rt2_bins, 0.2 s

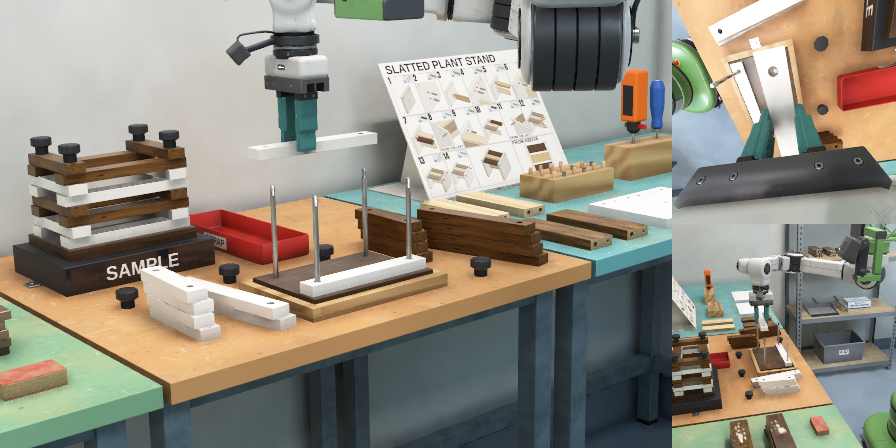R 815 71 1021, 0 0 -100, 100 8 0, 29. Base. Camera -577 856 1280, 83 -50 -23, -52 -85 -3

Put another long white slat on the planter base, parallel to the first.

0 128 124 111 128 128 133 251 128 128 128
